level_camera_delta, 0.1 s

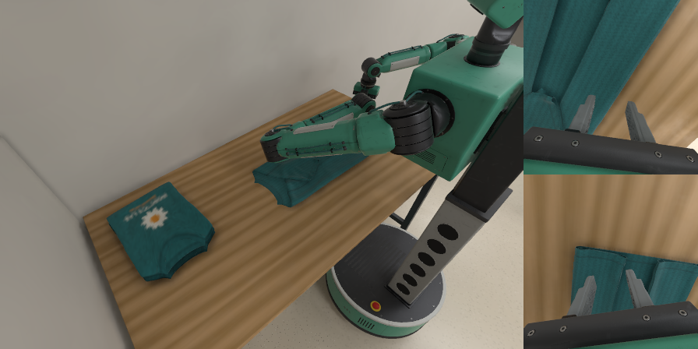R 470 789 1214, 1 100 -1, 85 -1 -53, 45. L 344 782 900, -2 100 0, 84 1 -54, 45. Base. Camera 884, -4 72 70, 100 5 0

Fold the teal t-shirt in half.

R491505506500481500500 L531501527501480500500 B500500500
